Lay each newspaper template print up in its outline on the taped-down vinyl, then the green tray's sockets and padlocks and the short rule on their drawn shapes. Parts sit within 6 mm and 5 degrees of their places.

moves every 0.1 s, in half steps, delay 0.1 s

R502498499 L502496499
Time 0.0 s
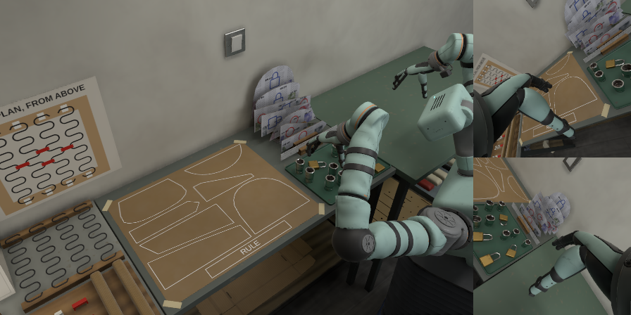C541 R638679535500600500421500561081t513490603i518589604m503590605e703668568 L557686460500600500579500439081t513510603i518411604m503410605e561684386

B501502500
B504507501
R501496497 B507513501
B511519502
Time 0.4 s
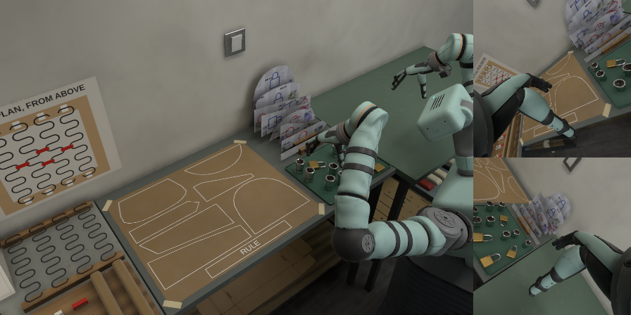C541 R636679534500600500420500561081t513490603i518589604m503590605e702668567 L556686459500600500579500439081t513510603i518411604m503410605e559684386

L497500495 B515526503
B518532503
B521537503
B523542504
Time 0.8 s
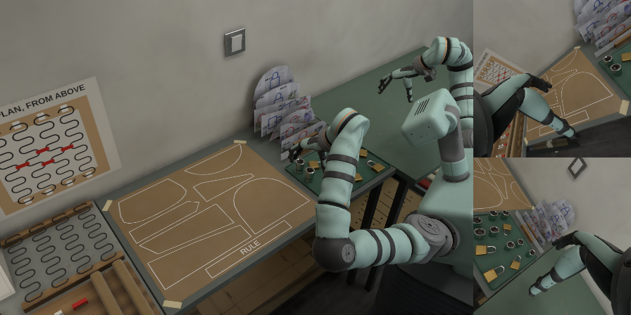C541 R622679528500600500420500560081t513490603i518589604m503590605e689668562 L542686452500600500580500440081t513510603i518411604m503410605e548684380

B526547505
B528551505
B530554505
B532557506
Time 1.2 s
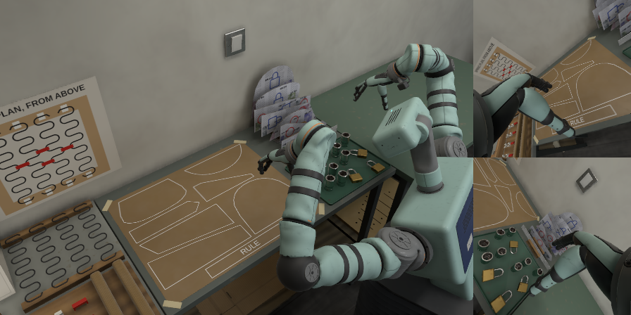C541 R598679517500600500419500559081t513490603i518589604m503590605e666668553 L520686440500600500581500441081t513510603i518411604m503410605e528684368

B533559506
B534561506
B534562506
B534562506
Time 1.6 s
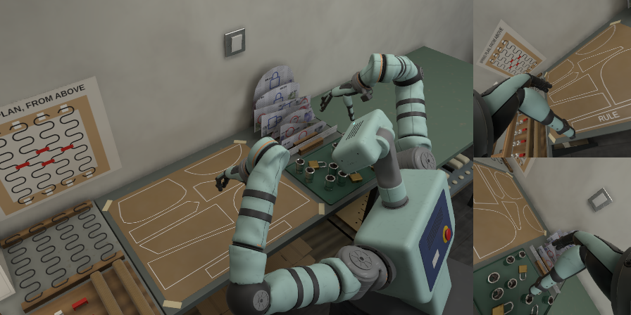C541 R565679501500600500418500557081t513490603i518589604m503590605e629668537 L488686423500600500582500443081t513510603i518411604m503410605e495684349

B534560506
B533559506
B532557506
B530554505
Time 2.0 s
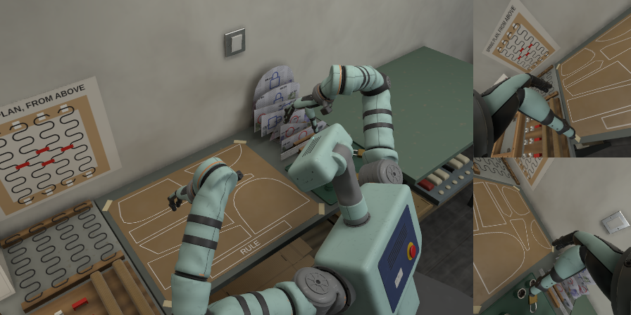C541 R536679487500600500417500556081t513490603i518589604m503590605e599668524 L460686407500600500583500444081t513510603i518411604m503410605e468684334

B528551505
B526547505
B523542504
B521537504
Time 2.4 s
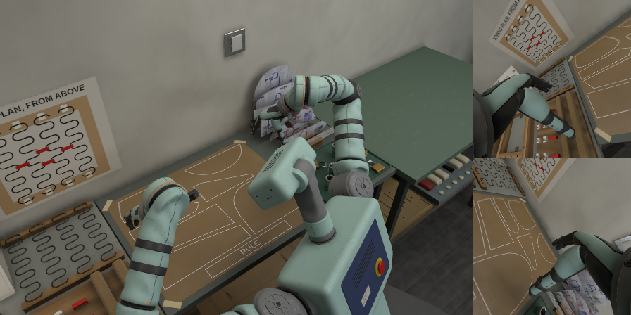C541 R515679476500600500416500555081t513490603i518589604m503590605e581668515 L441686395500600500584500445081t513510603i518411604m503410605e452684324

B518531503
B514526502
B511520502
B507513502
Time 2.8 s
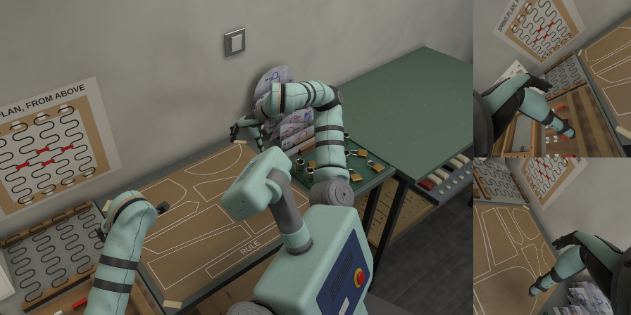C541 R501679468500600500416500554081t513490603i518589604m503590605e565668508 L427686387500600500584500446081t513510603i518411604m503410605e438684315

B503506501
hold
hold
hold
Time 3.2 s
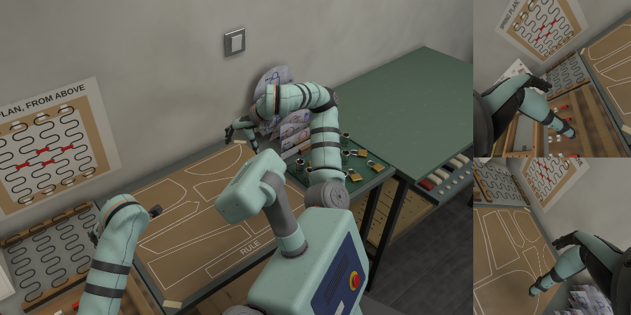C541 R499679467500600500416500554081t513490603i518589604m503590605e561668506 L426686386500600500584500446081t513510603i518411604m503410605e435684312

hold
hold
hold
hold
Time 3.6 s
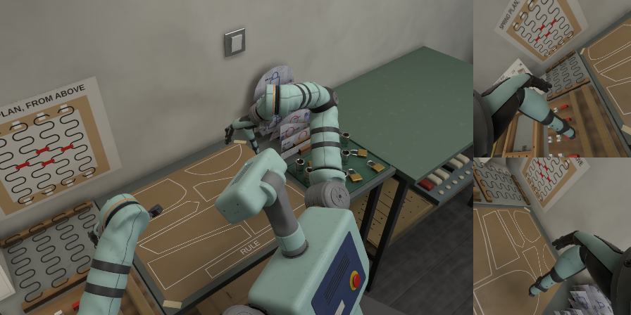C541 R498679467500600500416500554081t513490603i518589604m503590605e561668506 L425686385500600500584500446081t513510603i518411604m503410605e435684312

R504494500 L504494500
R507482496e512482493 L505480497e510480494
R509464495501500502500e527458487 L509462495501500502500e522454485
R510446494e528442484 L510446494e523440484
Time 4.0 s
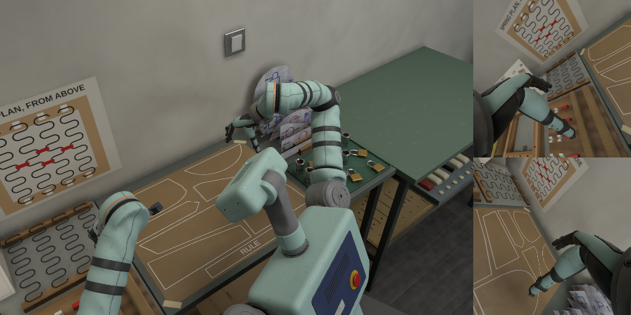C541 R499675467500600500416500554081t513490603i518589604m503590605e564664504 L426682385500600500584500446081t513510603i518411604m503410605e438679311

R509442495501500502500e522440485 L509440495501500502500e522438490
R502452499e516448488 L502450499e517444493
R497462502e514454492 L498462504e513452495
R495466503e512456493 L496468505e511456496
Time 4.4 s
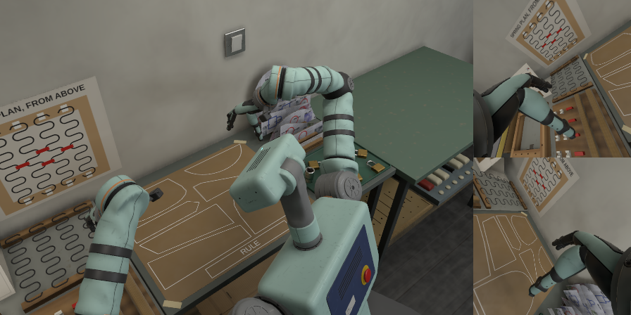C541 R500665466499600501416499554081t513490603i518589604m503590605e569654501 L427672385499600500584501446081t513510603i518411604m503410605e441669309

R498468504500500500500e510458494 L497470502500500500500e510456494
R499478503e511462499 L498478501499500498500e511460491
R498494501499500498500e503480501 L498492501
hold
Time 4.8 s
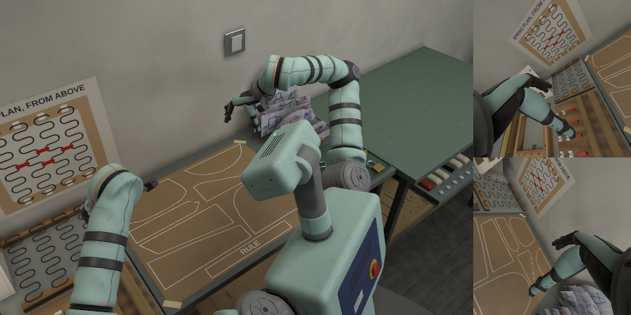C541 R499660467500600500416500554081t513490603i518589604m503590605e572644500 L426667385500600500584500446081t513510603i518411604m503410605e444658307

L498502501
hold
hold
R513496527502502503500t500503501i500497501m500497500 L502492483501516502500
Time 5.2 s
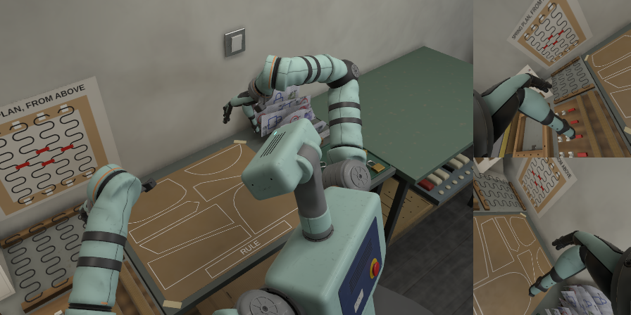C541 R498661467501600500416501554081t513490603i518589604m503590605e571643500 L425668386500600500584499446081t513510603i518411604m503410605e444658307

R518500561503506505500t500509501i500491501m500491500 L495492466501534502500
R523506588504508507500t500512501i500489501m500488500 L486492455500548500500
R525508610505510509500t500512500i500488500m500488500 L482492448500558500500
R527510620508512509500t500511500i500490500m500488500 L483492450500556500500
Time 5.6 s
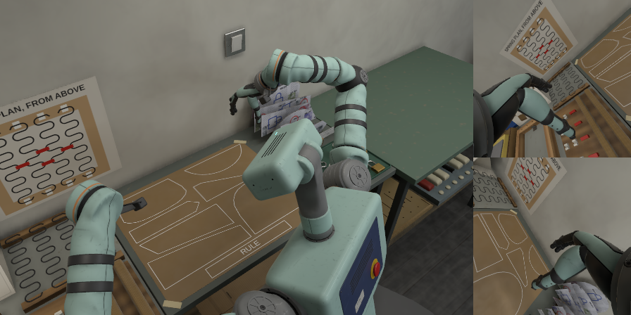C541 R502662482497600502418496557067t513500605i518579606m503580605e579650503 L422667378500600500565500424081t513510603i518411604m503410605e447662300

R529510619508512509500t500511500i500489500m500488500 L484492456500548500500
R530508618507512508500t500513500i500489500m500488500 L489494465500538500500
R529508619508512507500t500512500i500489500m500488500 L492494474500528500500
R527510620509512508500t500510500i500488500m500488500 L496494484498518501500
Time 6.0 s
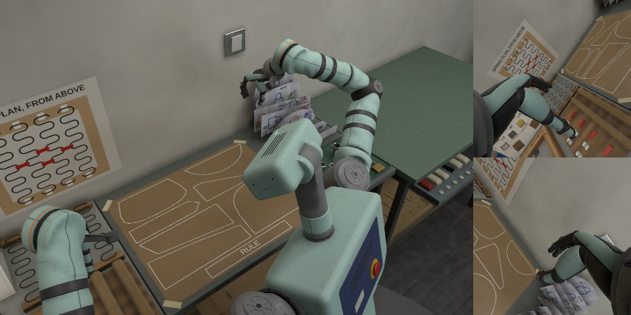C541 R507665509491599507424489564039t513513605i518565606m503565605e592660504 L419666369500600501536501407081t513510603i518411604m503410605e451664293

R527510620509512508500t500509500i500494500m500495500 L500496491498510501500
R529510619509512508500t500503500i500495500m500495500 L502498495
R528510618509512508500t500501500m500499500
R526508619509512508500t500505498i500494498m500497499
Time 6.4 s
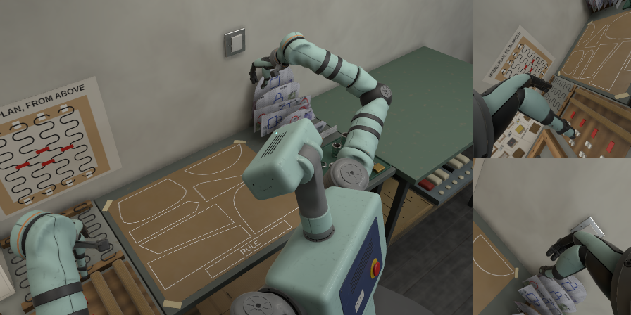C541 R513668536486598513431481569022t513522605i518556606m504556605e599664503 L418666368500600500530500405081t513510603i518411604m503410605e452664293

R526508619508512507500t500502500i500499500m500499500 L502496499
R526510619509512508500
R526510619511512507500
R529514617510512506500
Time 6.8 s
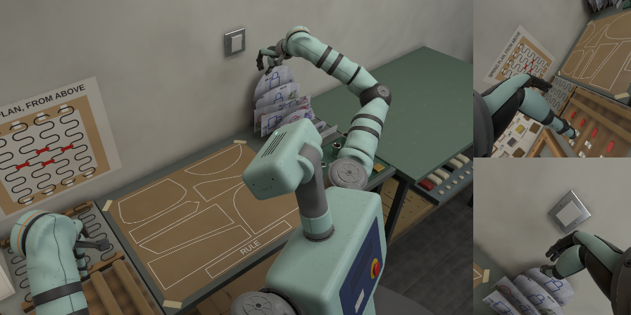C541 R519670563482596520438473574018t513524605i518554606m504555605e599665503 L418666368500600500530500405081t513510603i518411604m503410605e452664293

R533518610508510507500
R536522597507506505500
R540524579506504503500
R534522556
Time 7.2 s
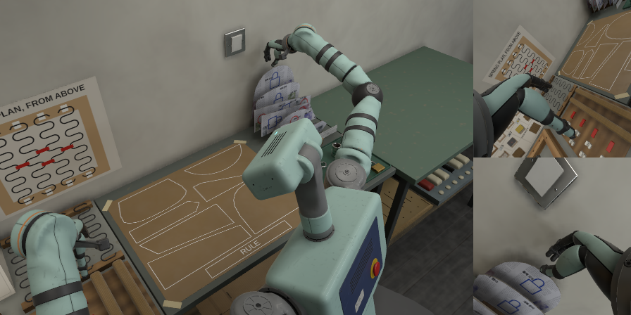C541 R527676589480595525443468576018t513524605i518555606m504555605e593666506 L418666368500600500530500405081t513510603i518411604m503410605e452664293

R527518540
R517510525e484496504
R509504511
R505498502
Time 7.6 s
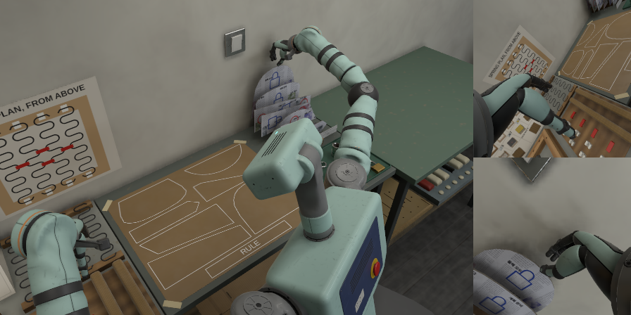C541 R531680595480594526444467576018t513524605i518555606m504555605e591666507 L418666368500600500530500405081t513510603i518411604m503410605e452664293

hold
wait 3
R501494497 L502496496
R502492495
L502496496
